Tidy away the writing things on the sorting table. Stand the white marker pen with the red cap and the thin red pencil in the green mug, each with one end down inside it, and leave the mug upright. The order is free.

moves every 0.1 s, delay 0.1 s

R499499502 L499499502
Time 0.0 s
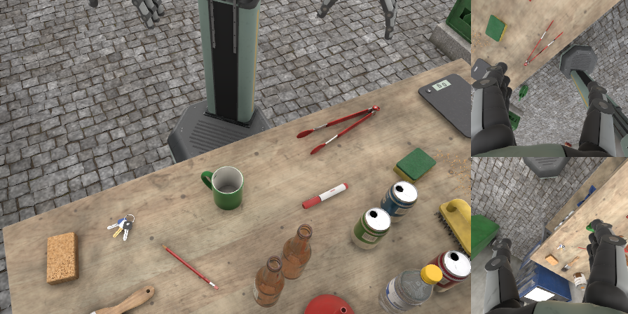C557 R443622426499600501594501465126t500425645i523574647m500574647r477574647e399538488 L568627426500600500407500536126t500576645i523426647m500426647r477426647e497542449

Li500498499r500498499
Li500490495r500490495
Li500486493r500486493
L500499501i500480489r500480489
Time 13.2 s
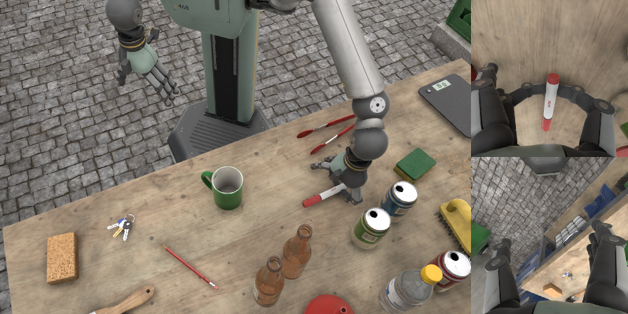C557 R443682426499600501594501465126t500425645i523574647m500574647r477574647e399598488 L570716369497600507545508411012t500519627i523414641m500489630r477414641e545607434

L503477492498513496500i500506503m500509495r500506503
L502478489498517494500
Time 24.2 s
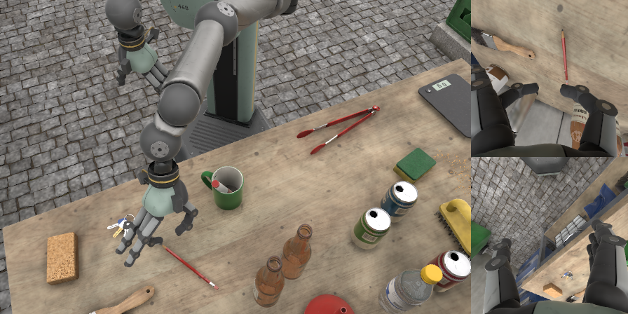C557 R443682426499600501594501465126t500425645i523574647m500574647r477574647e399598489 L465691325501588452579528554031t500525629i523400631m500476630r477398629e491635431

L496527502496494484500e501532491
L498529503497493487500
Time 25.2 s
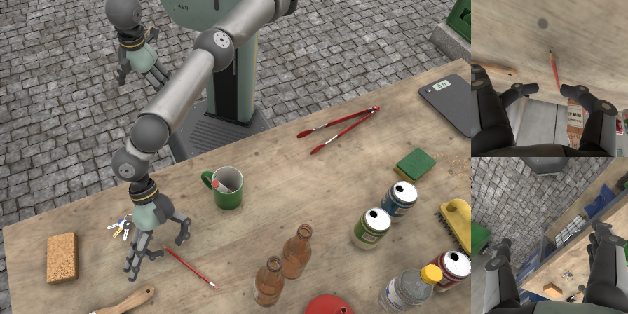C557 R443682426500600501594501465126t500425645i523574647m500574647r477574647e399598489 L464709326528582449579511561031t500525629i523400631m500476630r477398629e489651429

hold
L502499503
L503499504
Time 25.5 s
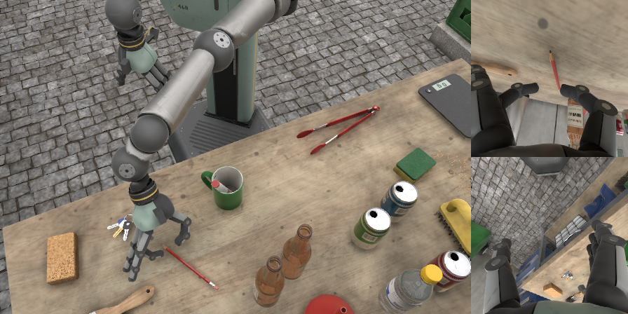C557 R442682426500600501594501465126t500425645i523574647m500574647r477574647e399598489 L464709325528582449579511561031t500525629i523400631m500476630r477398629e489651429

hold
hold
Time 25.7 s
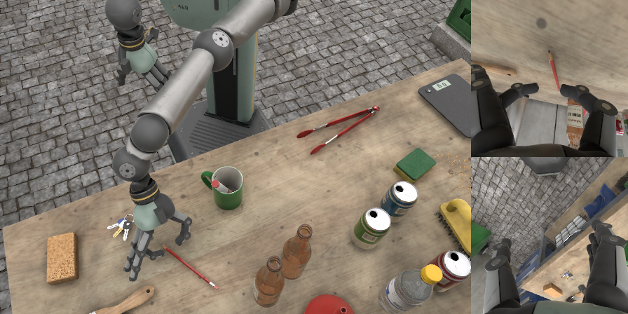C557 R443682426500600501594501465126t500425645i523574647m500574647r477574647e399598489 L464709326528582449579511561031t500525629i523400631m500476630r477398629e489650429

hold
L501507503t500497500i500498498m500503500e507509495
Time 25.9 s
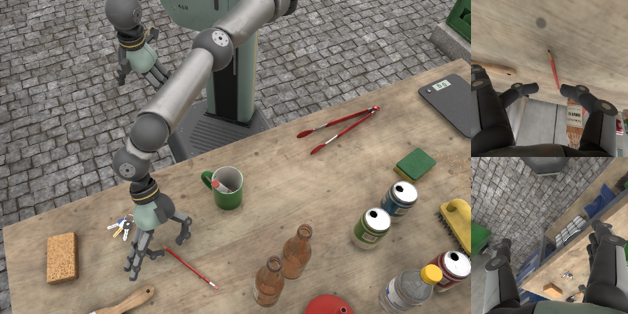C557 R443682426500600501594501465126t500425645i523574647m500574647r477574647e399598489 L464709326528582449579511561031t500525629i523400631m500476630r477398629e489650429

L500514503t500495500m500505500e511516492
L500517503t500498500m500502500e508516494
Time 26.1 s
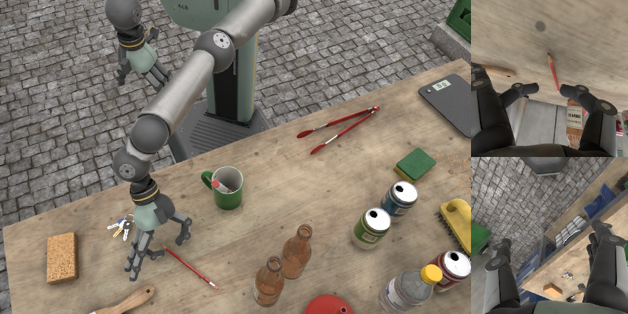C557 R442682426500600501594501465126t500425645i523574647m500574647r477574647e399598488 L464711326528582449579511561029t500524629i523400632m500477630r477398629e490651428

L501514503t500499499m500503499r500501501e503512497
L501510503t500501500i500497497m500501500r500499500
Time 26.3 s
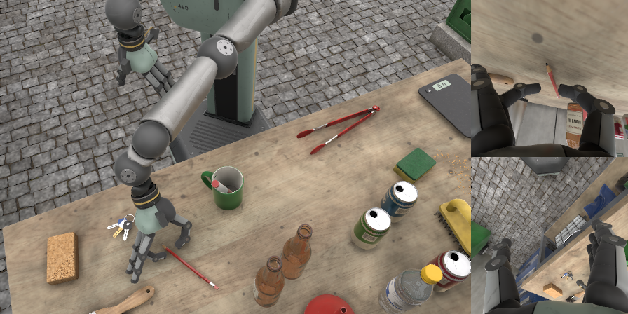C557 R443682426500600501594501465126t500425645i523574647m500574647r477574647e399598488 L464715326528582449579511561025t500522629i523401632m500479630r477398629e491655427

L501508503m500500501
L501505503t500498499i500498498m500504499r500502502
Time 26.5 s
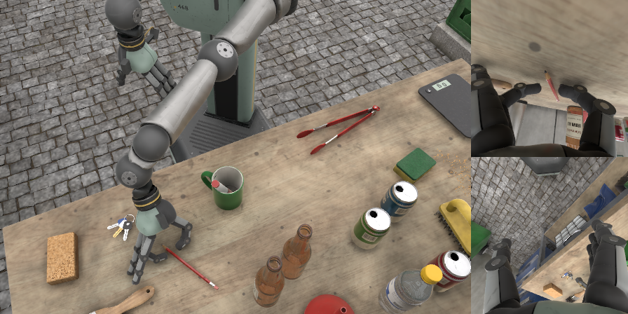C557 R443682426500600501594501465126t500425645i523574647m500574647r477574647e399598489 L464717326528582449579511561025t500523629i523401632m500480630r477397629e492656427

L501504503t500499500i500496497m500501500r500501500
L501504503m500502499
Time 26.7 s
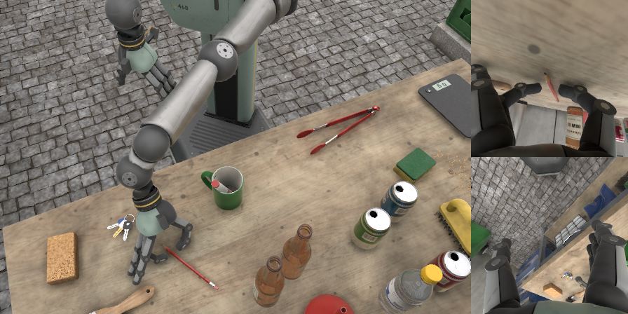C557 R443682426500600501594501465126t500425645i523574647m500574647r477574647e399598489 L464717326528581449579511561023t500522628i523401632m500481630r477399630e492657427

Lt500497500i500499499m500504499r500501500
Lt500495499i500504503m500508497r500503502
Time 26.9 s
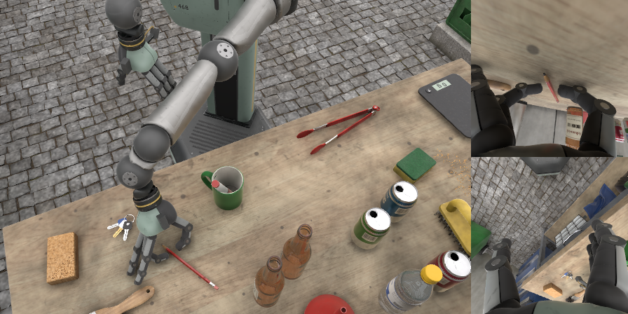C557 R443682426500600501594501465126t500425645i523574647m500574647r477574647e399598488 L464718326528581449579511561022t500522628i523399631m500482630r477400632e492657427

Lt500495499i500506505m500508497r500505504
Lt500500502i500498498m500499502r500494494
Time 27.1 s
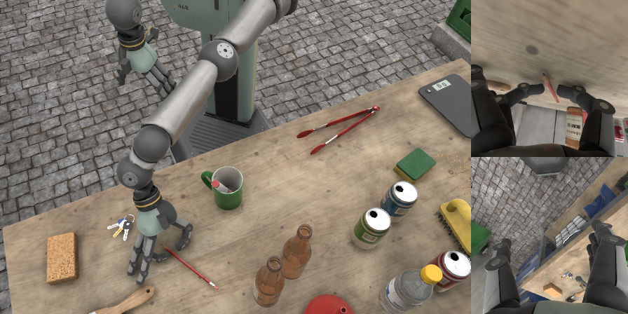C557 R443682426500600501594501465126t500425645i523574647m500574647r477574647e399598488 L464718326528582449579511561015t500519627i523400631m500487628r477405636e492657427

Lt500499502m500500503
Lt500498502m500502503
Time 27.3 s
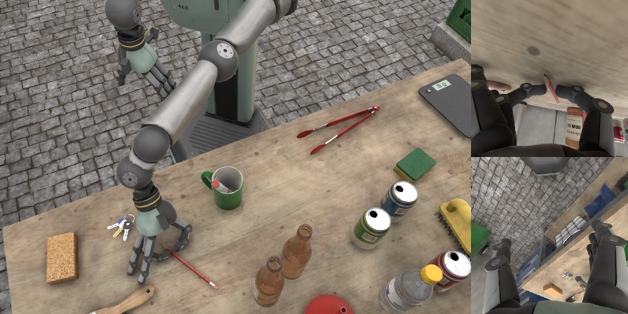C557 R443682426500600501594501465126t500425645i523574647m500574647r477574647e399598488 L464718326528582449579511561013t500518627i523399631m500487629r477405636e492657427

Lt500497502
Lt500496502m500505500
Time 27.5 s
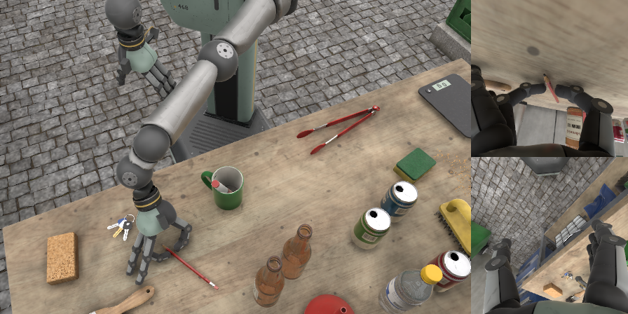C557 R443682426500600501594501465126t500425645i523574647m500574647r477574647e399598488 L464718326528582449579511561011t500517627i523398629m500488631r477403634e492657427

Lm500505500
Lt500497501m500505500
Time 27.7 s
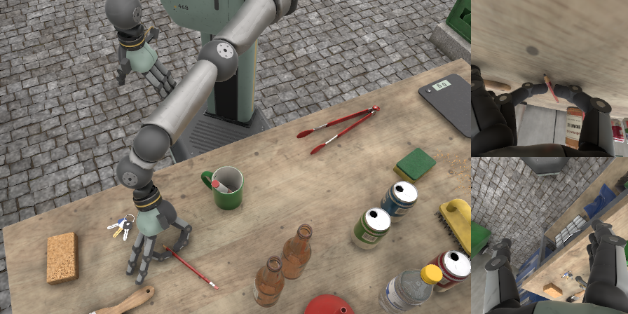C557 R443682426500600501594501465126t500425645i523574647m500574647r477574647e399598488 L464718326528582449579511561007t500515628i523397629m500490631r477402633e492657427

L500503502t500497501m500504500
Lt500501501m500501500
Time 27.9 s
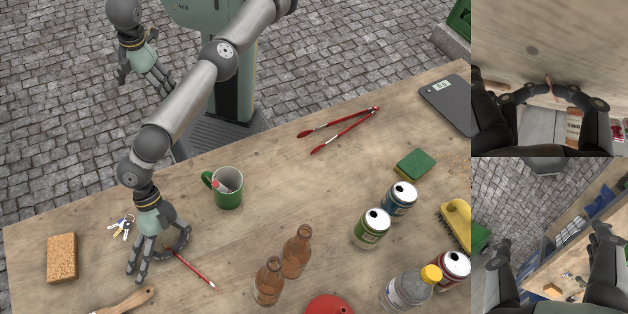C557 R443682426500600501594501465126t500425645i523574647m500574647r477574647e399598488 L464718326528582449579511561002t500513628i523397629m500493631r477402633e492657427

Lt500499499i500502502m500504497r500496497
Lt500498499i500505504m500505496r500498498
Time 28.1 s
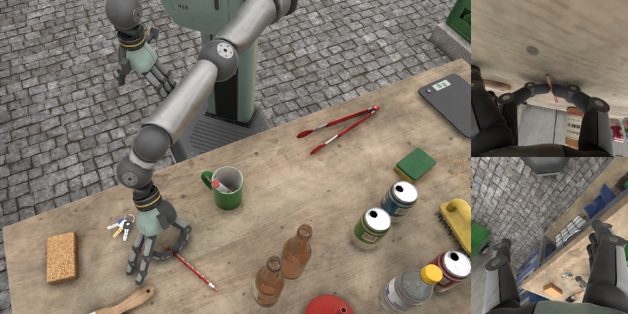C557 R443682426500600501594501465126t500425645i523574647m500574647r477574647e399598488 L464718326528581449579511561002t500513628i523397629m500494631r477402633e492657427

L501499502t500497499i500506505m500506497r500500499
L501494502i500506505r500502501
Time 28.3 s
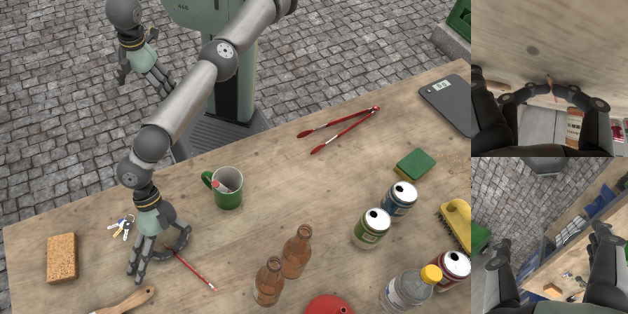C557 R443682426500600501594501465126t500425645i523574647m500574647r477574647e399598488 L464718326528582449579511561001t500513628i523400631m500494630r477401632e492657427

L501490503t500496499i500506505m500506497r500506505
L501484504500500500500t500495498i500506505m500507497
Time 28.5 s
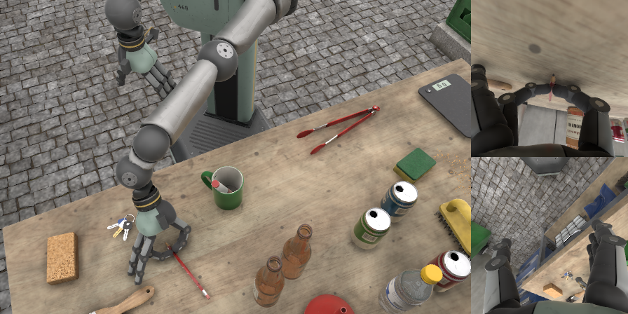C557 R442682426500600501594501465126t500425645i523574647m500574647r477574647e399598488 L464717326528582450579511561001t500513628i523403634m500495630r477402633e492657427

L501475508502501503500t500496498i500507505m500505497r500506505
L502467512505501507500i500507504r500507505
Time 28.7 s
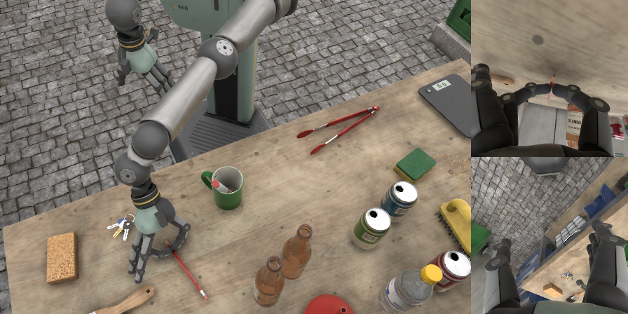C557 R443682426500600501594501465126t500425645i523574647m500574647r477574647e399598489 L463713326527582450579511561001t500513629i523406636m500495631r477405636e491655427

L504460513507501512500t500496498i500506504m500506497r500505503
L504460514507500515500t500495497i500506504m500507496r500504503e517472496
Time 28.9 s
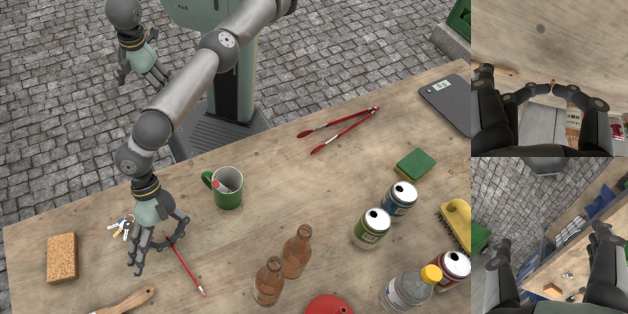C557 R442682426500600501594501465126t500425645i523574647m500574647r477574647e399598489 L463705329521586453579513560001t500513629i523411639m500495631r477409639e492650427

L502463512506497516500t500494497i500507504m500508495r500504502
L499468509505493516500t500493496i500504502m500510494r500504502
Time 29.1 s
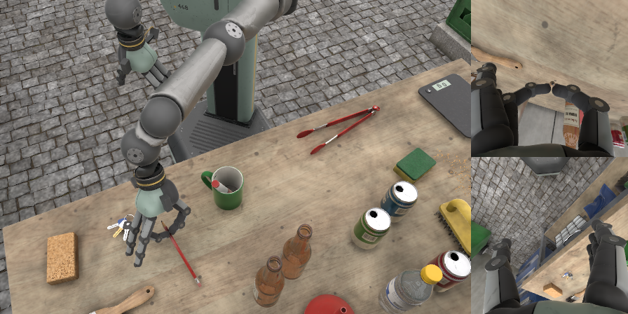C557 R443682426500600501594501465126t500425645i523574647m500574647r477574647e399598488 L464697331512590458576519561001t500513629i523414641m500495631r477411640e496643426

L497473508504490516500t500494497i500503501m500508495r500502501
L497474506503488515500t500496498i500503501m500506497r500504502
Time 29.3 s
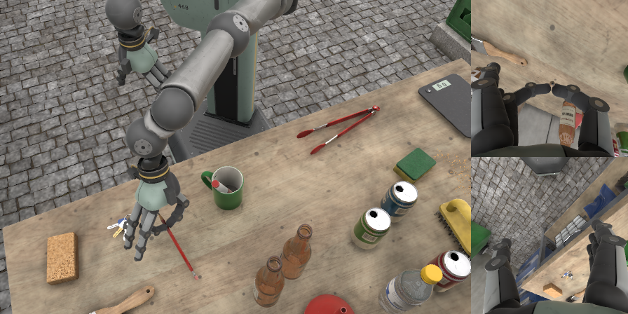C557 R443682426499600501594501465126t500425645i523574647m500574647r477574647e399598488 L463690332503592461570526567000t500513629i523417643m500495631r477415642e498638426

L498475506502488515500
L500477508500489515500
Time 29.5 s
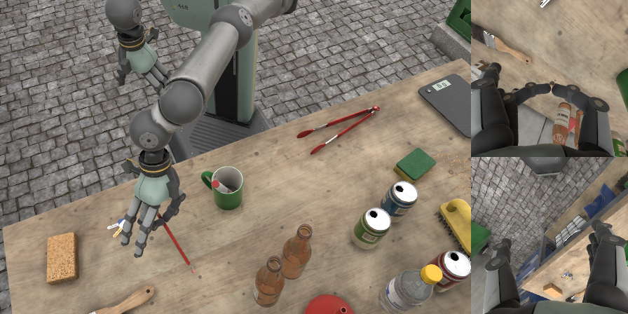C557 R443682426500600501594501465126t500425645i523574647m500574647r477574647e399598488 L462685333496593463560532573000t500513629i523419644m500495631r477416642e500633427

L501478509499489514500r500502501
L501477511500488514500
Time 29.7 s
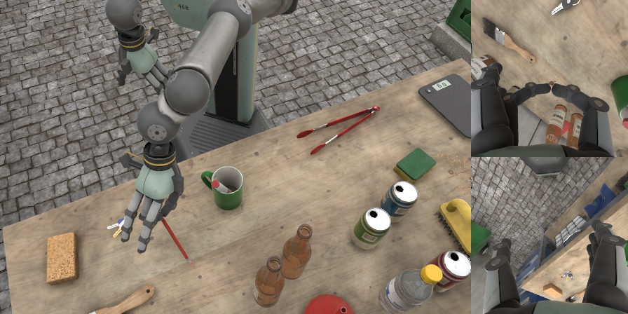C557 R443682426499600501594501465126t500425645i523574647m500574647r477574647e399598488 L462680334489592462550538578000t500513629i523420644m500495631r477417643e499629429

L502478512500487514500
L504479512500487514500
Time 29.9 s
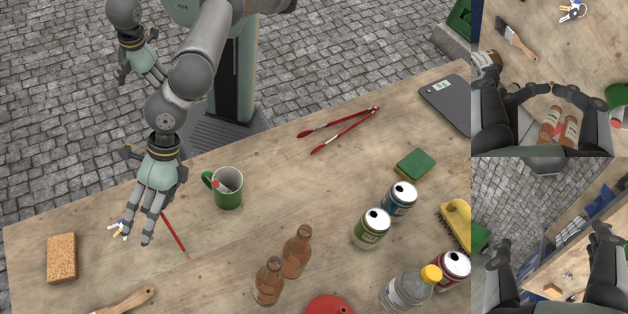C557 R442682426500600501594501465126t500425645i523574647m500574647r477574647e399598488 L462675336482591461538542582000t500513629i523420644m500495631r477418643e495623434

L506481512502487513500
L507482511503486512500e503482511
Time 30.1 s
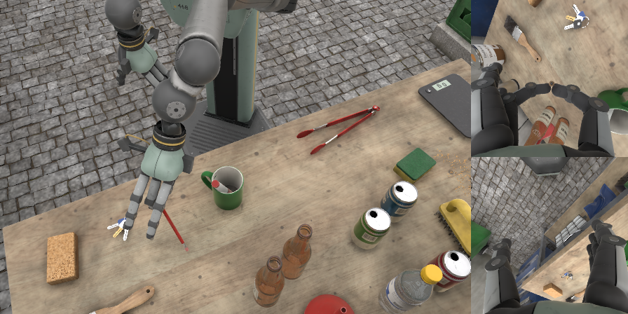C557 R442682426500600501594501465126t500425645i523574647m500574647r477574647e399598488 L462671338477589460525546585000t500513629i523420644m500495631r477418644e491619439

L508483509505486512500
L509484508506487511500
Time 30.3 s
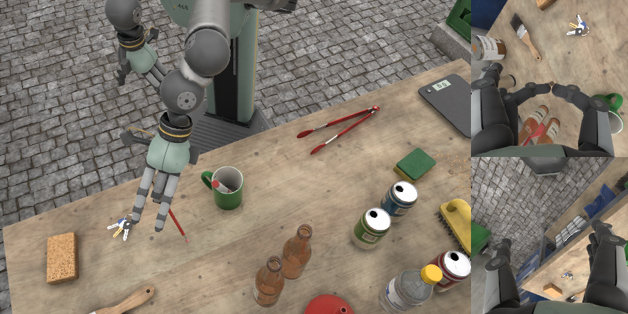C557 R443682426500600501594501465126t500425645i523574647m500574647r477574647e399598488 L464667340473587460512545589000t500513629i523420644m500495632r477418644e491614442

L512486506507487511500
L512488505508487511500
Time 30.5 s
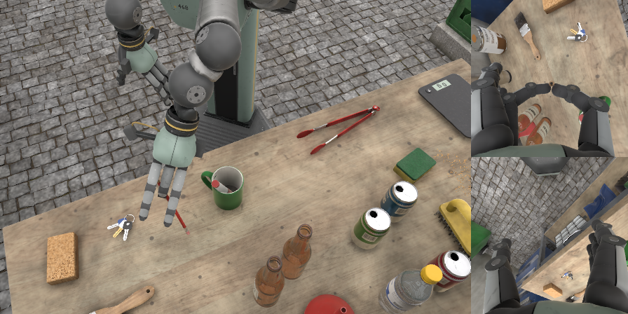C557 R443682426500600501594501465126t500425645i523574647m500574647r477574647e399598488 L466664341470587461500541591000t500513629i523420644m500495632r477418644e494611443

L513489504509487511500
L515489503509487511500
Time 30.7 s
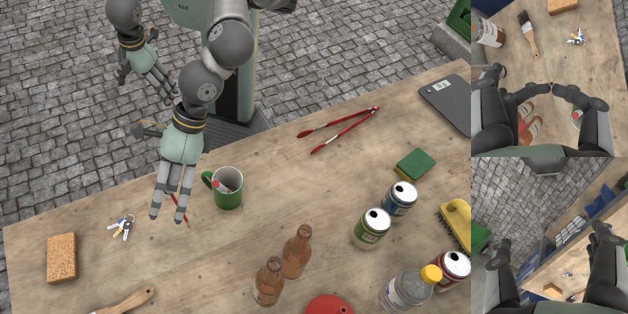C557 R443682426500600501594501465126t500425645i523574647m500574647r477574647e399598488 L468662342467587463490536593000t500513629i523420644m500495632r477418644e497609443

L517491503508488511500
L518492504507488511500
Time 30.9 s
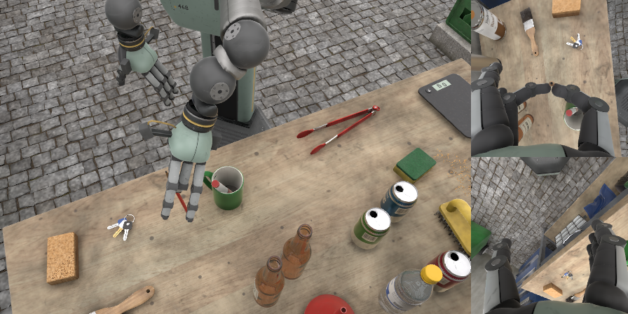C557 R443682426500600501594501465126t500425645i523574647m500574647r477574647e399598488 L472660342462586466475526593000t500513629i523420644m500495632r477418644e502607441

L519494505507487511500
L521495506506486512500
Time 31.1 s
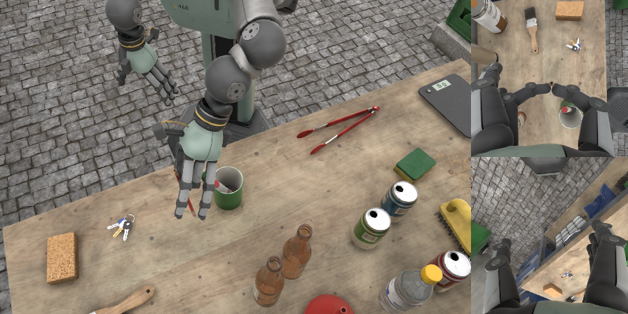C557 R443682426500600501594501465126t500425645i523574647m500574647r477574647e399598488 L476658343459585467465519592000t500513629i523420644m500495631r477418644e506606441

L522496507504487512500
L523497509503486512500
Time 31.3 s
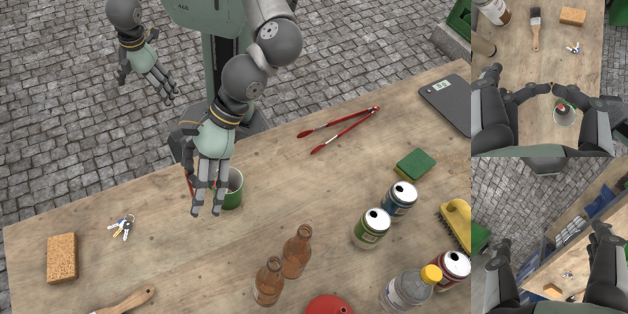C557 R443682426500600501594501465126t500425645i523574647m500574647r477574647e399598488 L481657344454582466454511588000t500513629i523420644m500495631r477418644e508603442

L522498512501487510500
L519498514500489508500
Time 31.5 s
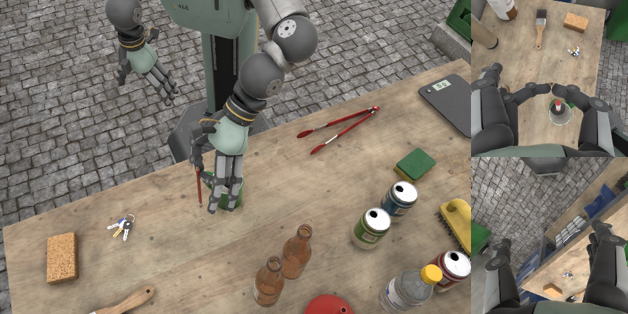C557 R443682426499600501594501465126t500425645i523574647m500574647r477574647e399598488 L486657345451579462444505583000t500513629i523420644m500495631r477418644e509600445

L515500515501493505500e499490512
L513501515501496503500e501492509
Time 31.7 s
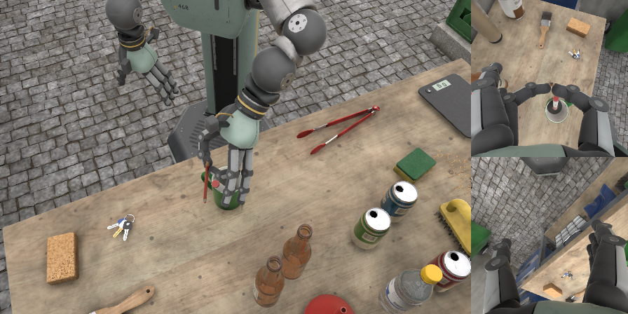C557 R443682426499600501594501465126t500425645i523574647m500574647r477574647e399598488 L490657348450576459438502579000t500513629i523420644m500495631r477418644e507597448

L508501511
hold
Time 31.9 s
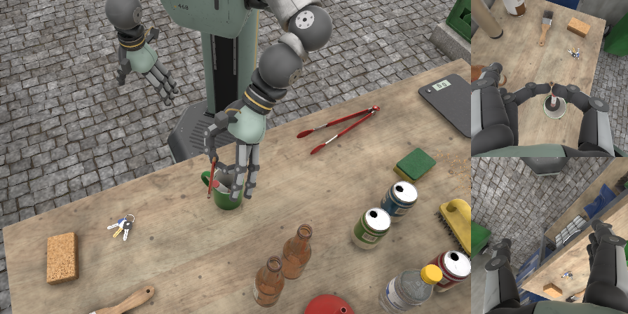C557 R443682426499600501594501465126t500425645i523574647m500574647r477574647e399598488 L492657351449575458436500577000t500513629i523420644m500495631r477418644e508595451

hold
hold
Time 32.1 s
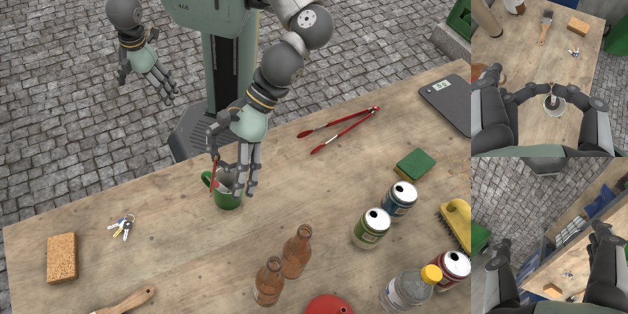C557 R443682426499600501594501465126t500425645i523574647m500574647r477574647e399598488 L492657351449575458437500577000t500513629i523420644m500495631r477418644e507595451

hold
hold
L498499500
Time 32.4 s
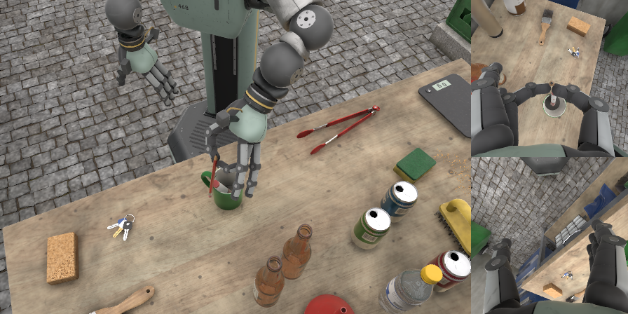C557 R443682426499600501594501465126t500425645i523574647m500574647r477574647e399598488 L492657351449575458437500577000t500513629i523420644m500495631r477418644e507595451

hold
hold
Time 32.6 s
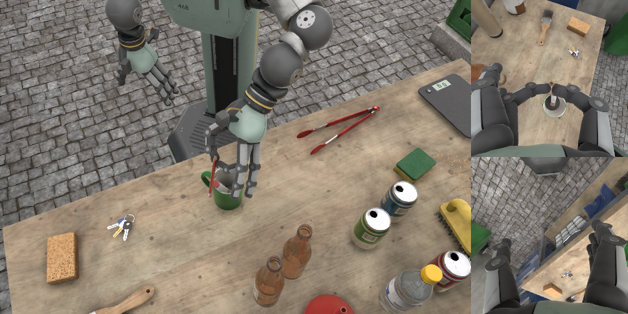C557 R443682426499600501594501465126t500425645i523574647m500574647r477574647e399598488 L492657351449575458437500577000t500513629i523420644m500495631r477418644e507595451

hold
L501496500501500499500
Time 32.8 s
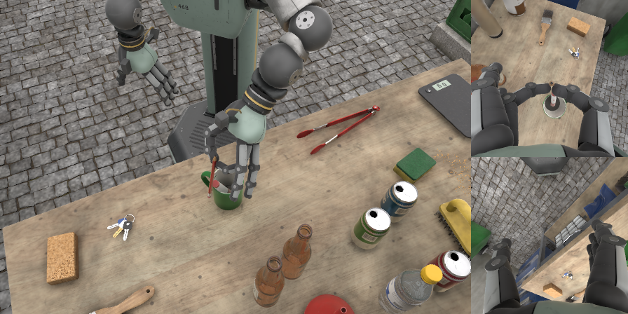C557 R443682426499600501594501465126t500425645i523574647m500574647r477574647e399598488 L492658351449575458437500577000t500513629i523420644m500495631r477418644e507595451

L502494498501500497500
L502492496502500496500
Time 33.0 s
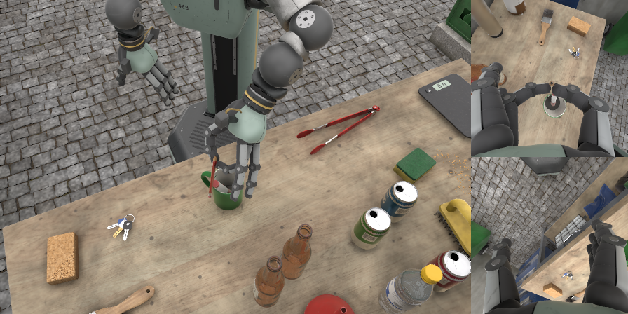C557 R443682426499600501594501465126t500425645i523574647m500574647r477574647e399598488 L492657350450576459437500577000t500513629i523420644m500495631r477418644e508595451

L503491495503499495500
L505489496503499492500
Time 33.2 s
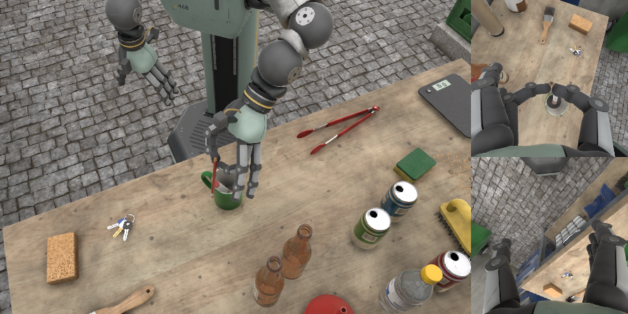C557 R443682426499600501594501465126t500425645i523574647m500574647r477574647e399598488 L493655349453579460437501577000t500513629i523420644m500495631r477418644e509595450

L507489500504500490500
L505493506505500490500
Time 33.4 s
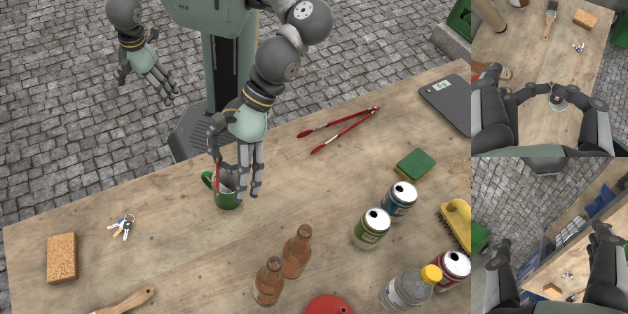C557 R443682426499600501594501465126t500425645i523574647m500574647r477574647e399598488 L494653348458582462436503577000t500513629i523420644m500495631r477418644e510596449

L503499511505500491500
L499503513504500492500
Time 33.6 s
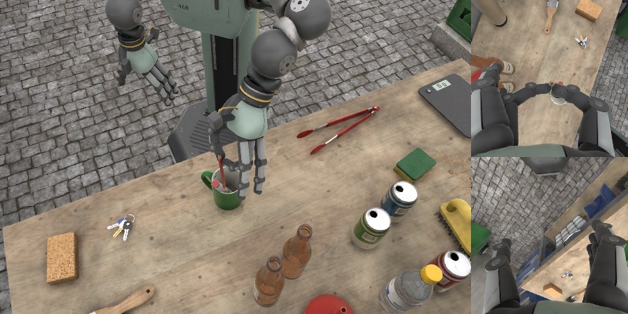C557 R443682426499600501594501465126t500425645i523574647m500574647r477574647e399598488 L496652349465587465436505577000t500513629i523420644m500495631r477418644e510596448

L496505512503500494500
L496506510501500496500
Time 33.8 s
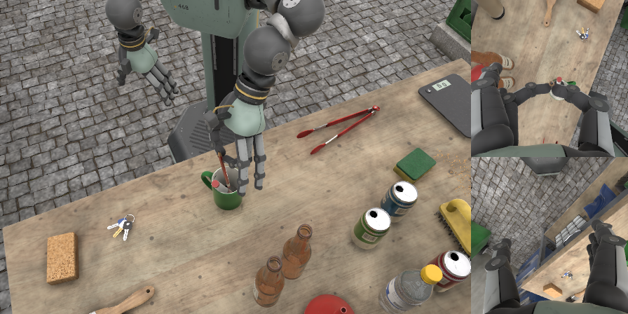C557 R443682426499600501594501465126t500425645i523574647m500574647r477574647e399598488 L495653352469589468437506577000t500513629i523420644m500495631r477418644e508596449

L499504509
L500502507
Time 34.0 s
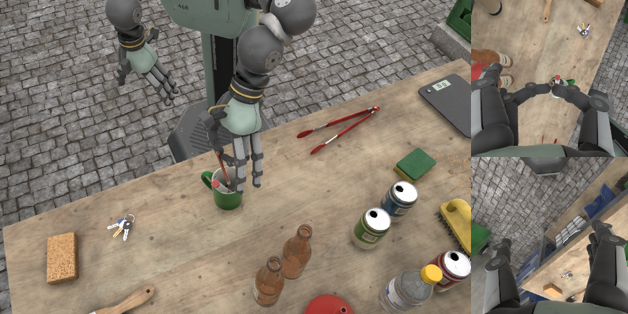C557 R443682426500600501594501465126t500425645i523574647m500574647r477574647e399598488 L495655354471590468437507577000t500513629i523420644m500495631r477418644e505597450

hold
hold
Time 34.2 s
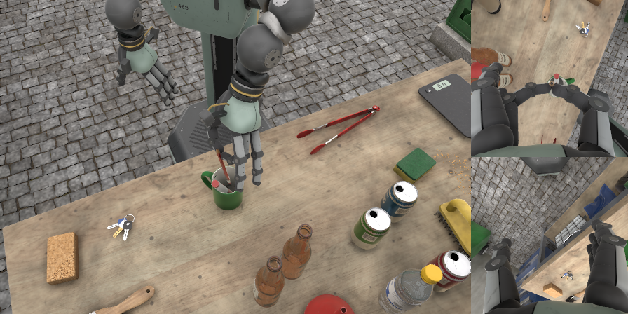C557 R443682426499600501594501465126t500425645i523574647m500574647r477574647e399598488 L495655355471590468437507577000t500513629i523420644m500495631r477418644e504596451

hold
hold
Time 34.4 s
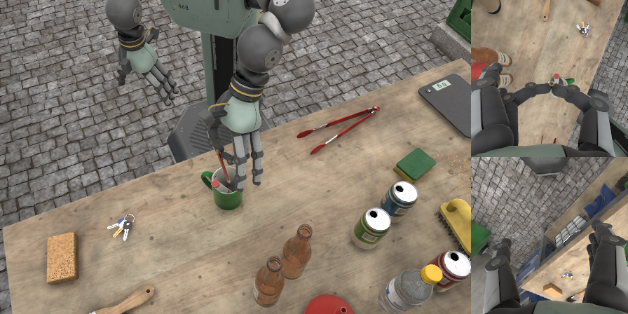C557 R443682426499600501594501465126t500425645i523574647m500574647r477574647e399598488 L495655355471590468437507577000t500513629i523420644m500495631r477418644e504596451

L500505502
L501511503
